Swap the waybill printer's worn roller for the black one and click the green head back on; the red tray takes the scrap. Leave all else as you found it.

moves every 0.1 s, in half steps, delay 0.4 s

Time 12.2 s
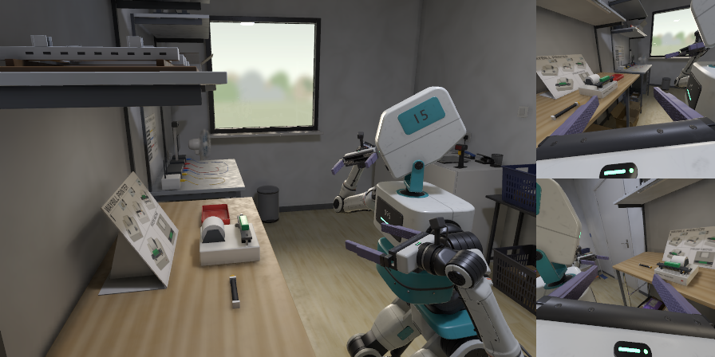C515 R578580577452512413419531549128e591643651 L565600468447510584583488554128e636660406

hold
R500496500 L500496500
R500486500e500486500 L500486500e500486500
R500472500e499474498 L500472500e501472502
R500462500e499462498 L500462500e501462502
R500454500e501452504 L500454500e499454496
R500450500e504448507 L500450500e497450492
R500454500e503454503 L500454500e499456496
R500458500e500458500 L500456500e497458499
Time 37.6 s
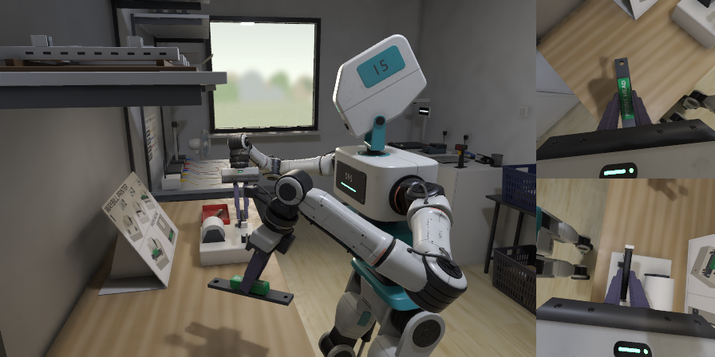C515 R476613531506592462401500484015e504588611 L487610424463591518543500590025e573586388

R500508500
hold
R500500500
hold
R499506498
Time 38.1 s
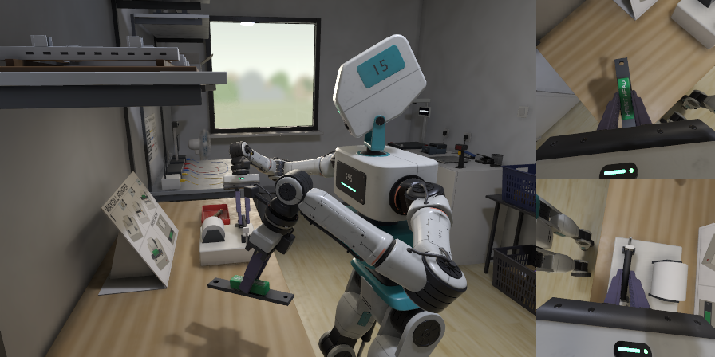C515 R477621538507592462401500483015e510592620 L487610424463591518543500590025e573586388

R501514497
R501520497
R500520500
R500520500
R500520500
R500516500
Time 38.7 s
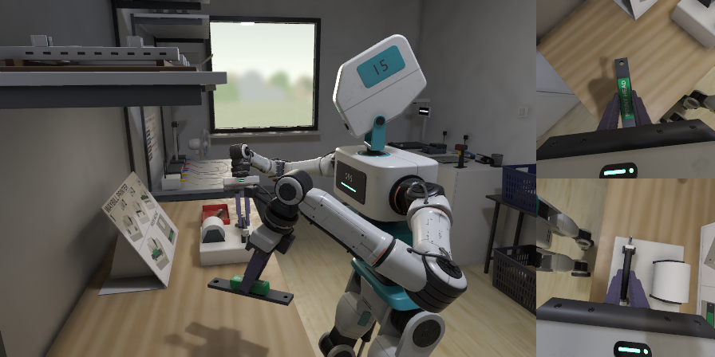C515 R477623538507592463401500483015e510593620 L487610424463591518543500590025e573586388

R500514500
hold
R500504500502500499519
L500500500
hold
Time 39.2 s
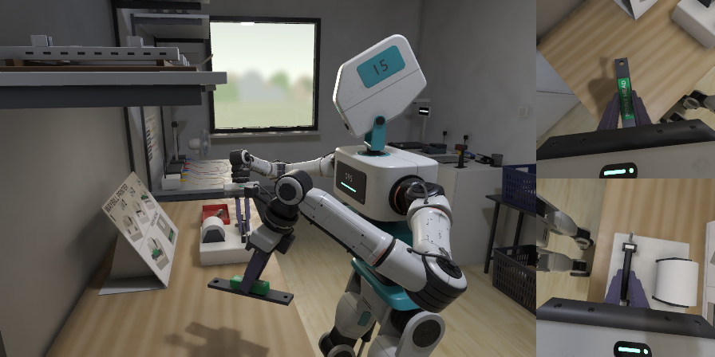C515 R477628538507592462401500483015e511595620 L487610424463591518543500590025e573586388

R500504500500500500500
hold
hold
hold
R500500500
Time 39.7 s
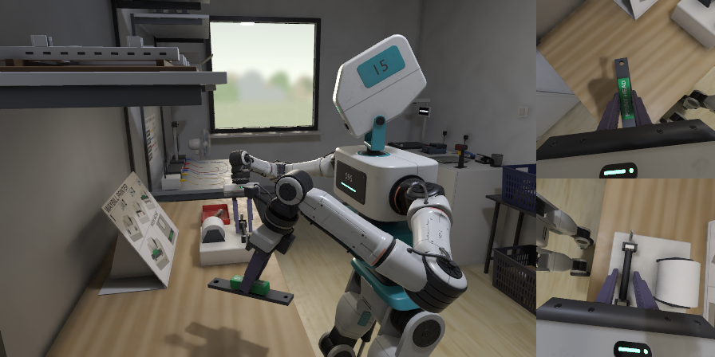C515 R477629538507593463401500483034e511595620 L487610424463591518543500590025e573586388

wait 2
R500486500 L498498513501502502500
R500470500500500500511 L498498532501508502500
R498460507 L496498558500514500500
R496458518 L491498581500518500500
R491462543 L488498597502522499500
R485466568 L490496602503524501500
R480470587 L490498604503526501500
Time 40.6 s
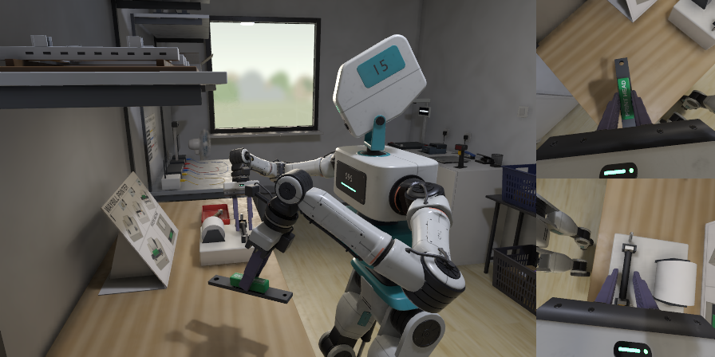C515 R477626538507593463401500483034e511594620 L487610427463591519545500589025e571586388

R479474597 L490498604503526501500
R479478602 L490498604503524501500
R478482600e535468541 L490498602501524502500
R479486595 L490496602501524502500
R479488589 L490498602503524501500
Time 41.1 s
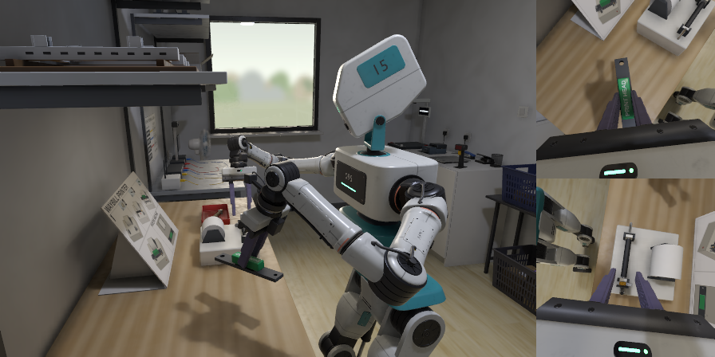C515 R473615555506593463401500483045e516588629 L484610456468591528565499576025e554588398

R486492566 L490500602503524501500
R492496539 L488498603503524501500
R496498518 L490498602503524501500
L491500602503524503500
L491500602501524504500
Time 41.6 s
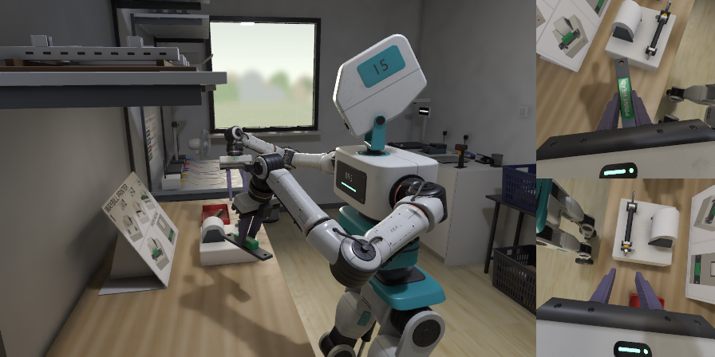C515 R468611579507592462401500483045e523582636 L482610482475590535580499561025e541587410

L490502602501524502500
L490502602503524501500
L491504600503524501500
L493506589503522501500
L492506572503518503500
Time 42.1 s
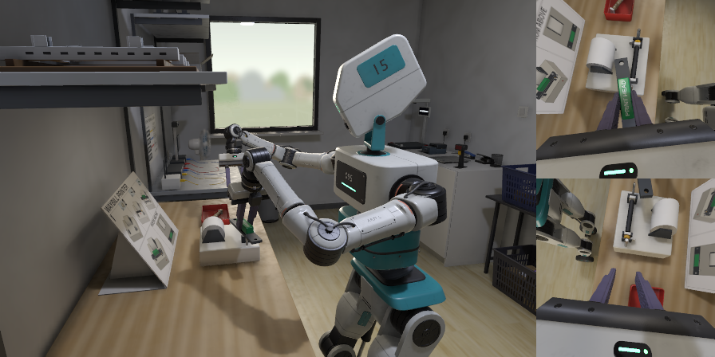C515 R467610584507593463401500483045e523582637 L479610511483590541592499540025e529585429

L494510546501510504500
L497514522501504502500
hold
hold
hold
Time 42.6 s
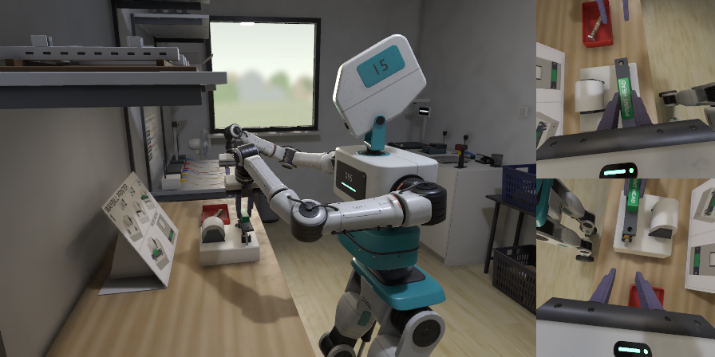C515 R467610584507593463401500483045e523582637 L477611536492589545598499519025e523581450

L500500500
L500502500
L502508499
L502514499499502498500e501514504
L500516500
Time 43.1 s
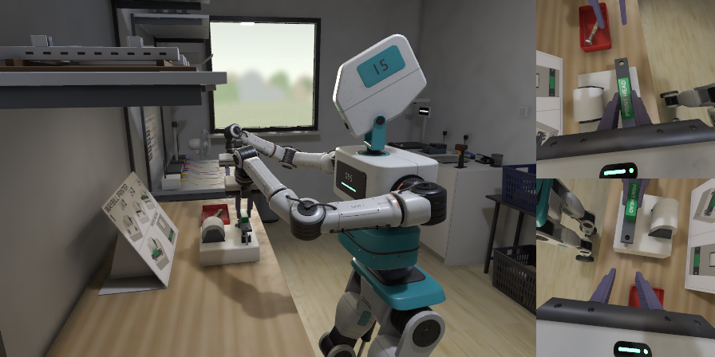C515 R467610584507593463401500483045e523582637 L476613539492589545598500517025e523582453

L501516502500500500500
L501518502
L500520500
L500520500
L500522500
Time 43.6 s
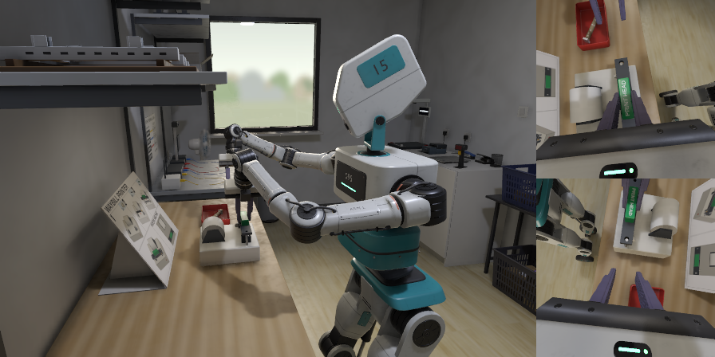C515 R467610584507593463401500483045e523582637 L477617539493589545599499517025e523585453

L502526499
L502532499
L502532499
hold
L502522499
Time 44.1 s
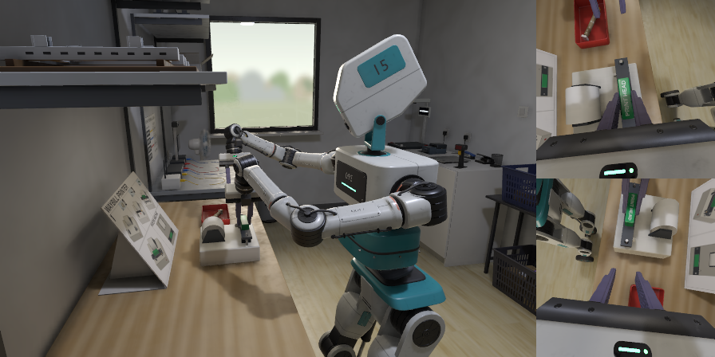C515 R467610584506593463401500483045e523582637 L477620539492589545599500517025e524587452

L502514499
L502504499
L502496499
L502494499
L502494499497500497500
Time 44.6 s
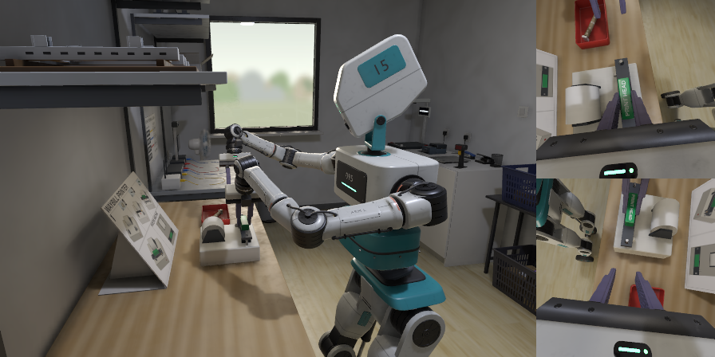C515 R467610584507593463401500483045e523582637 L477620539492588546599500517025e524587452

hold
hold
L500498500500500500500
hold
hold
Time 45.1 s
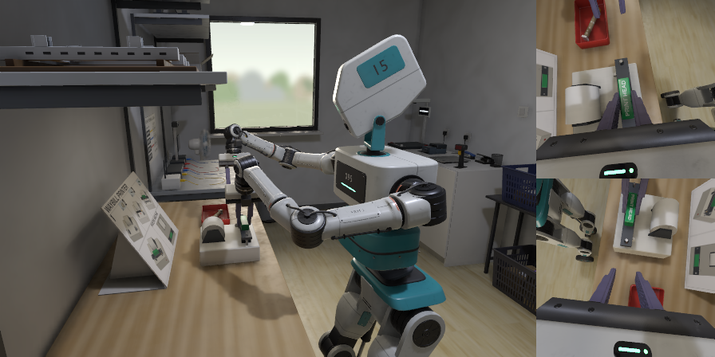C515 R467610584507593463401500483045e523582637 L477620539492589546599500517025e524587452

hold
L500500500
hold
hold
hold
L500500500500500500525
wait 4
L502490499
L502474499497500499530
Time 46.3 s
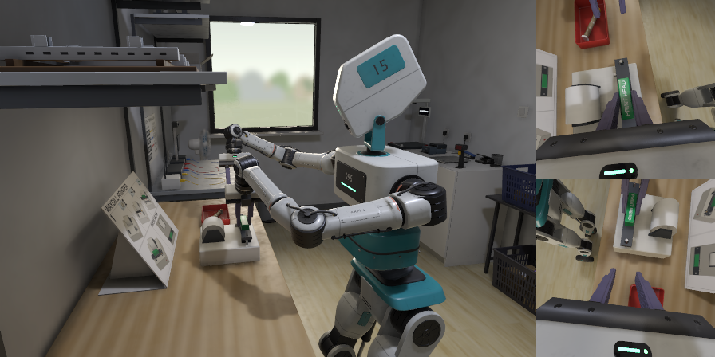C515 R467610584507593463401500483045e523582637 L477620539492589546599500517037e524587452

L503462497
L505456490
L513454468
R500500500 L523454442
L531462422
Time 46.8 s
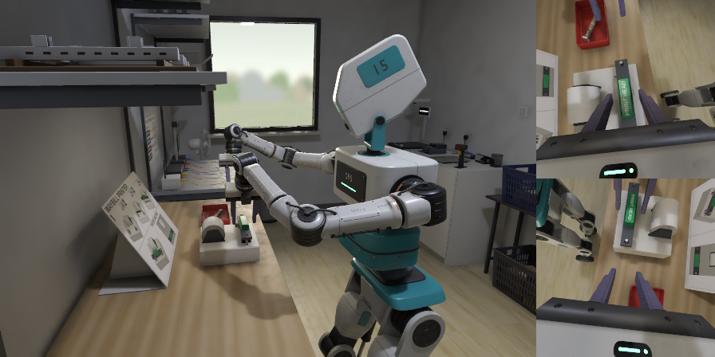C515 R467610584507593463401500483045e523582637 L477617539493589545599500517071e523585452

L536468412
L538474410
L534476413
L530484431
L520492453
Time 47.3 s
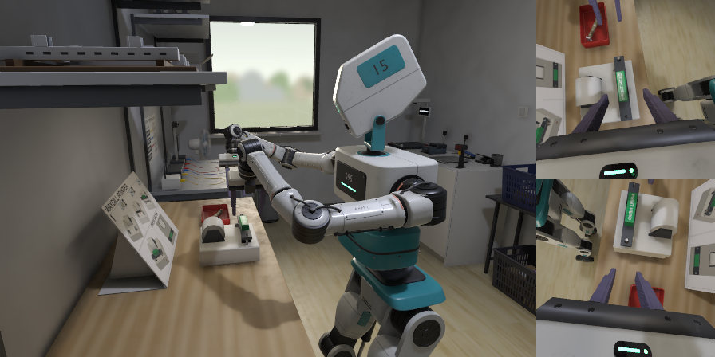C515 R467610584507593463401500483045e523582637 L483605525492589545598500517080e526581438

L511496475
hold
hold
hold
hold
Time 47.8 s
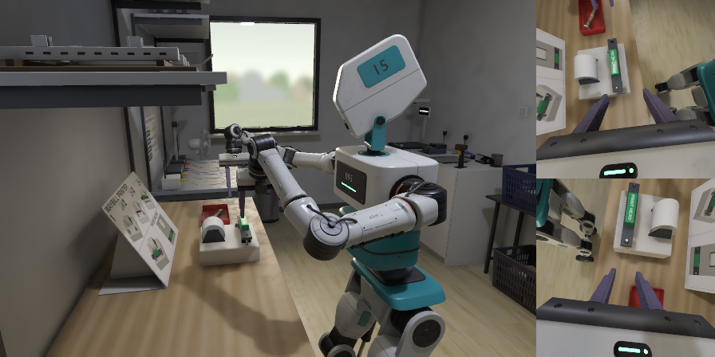C515 R467610584507593463401500483045e523582637 L490600506492589545598500517080e531582425

hold
L499500498
hold
hold
hold
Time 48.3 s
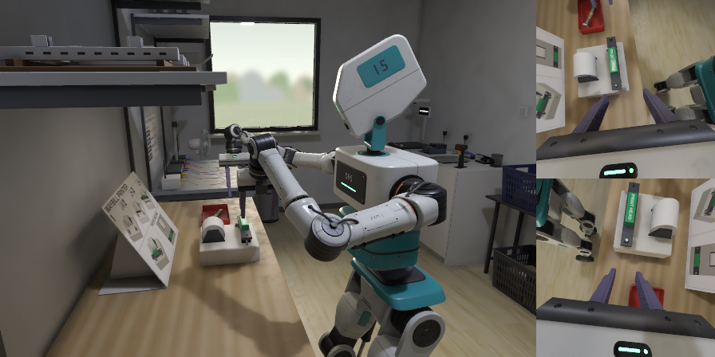C515 R467610584507593463401500483045e523582637 L490600506493589545599500517080e531581425

hold
hold
hold
hold
hold
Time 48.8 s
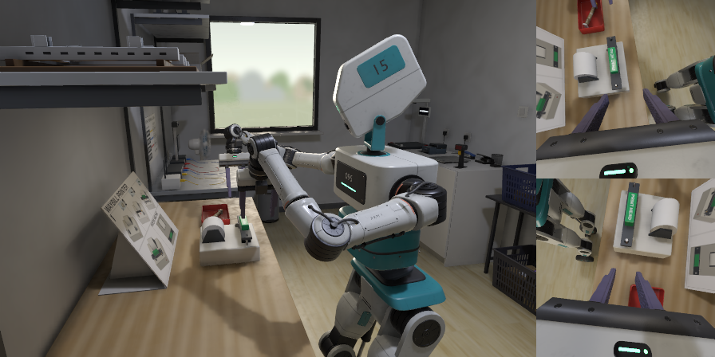C515 R467610584507593463401500483045e523582637 L490600506493589545599500517080e531581425

done
